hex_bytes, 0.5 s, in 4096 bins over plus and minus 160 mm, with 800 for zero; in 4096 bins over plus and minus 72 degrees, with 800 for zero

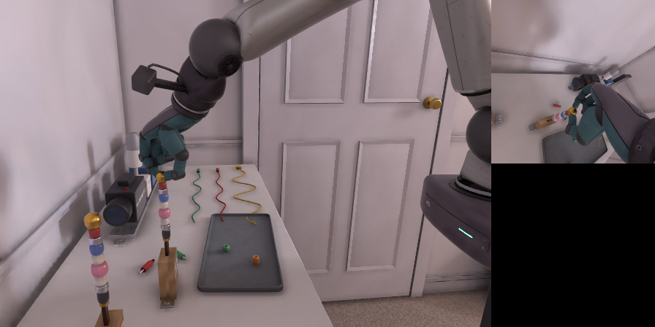R -136 186 531, 0 100 -1, -79 0 62, 5, tips 16 32 106, 18 61 108, 7 45 63, -10 43 56, -22 42 51. Base. Camera 401, 0 28 96, 100 0 0

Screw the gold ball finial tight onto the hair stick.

7FC7EA7FB7FB7FBA20FFF800800800800800800800800800800800800800800800800800800
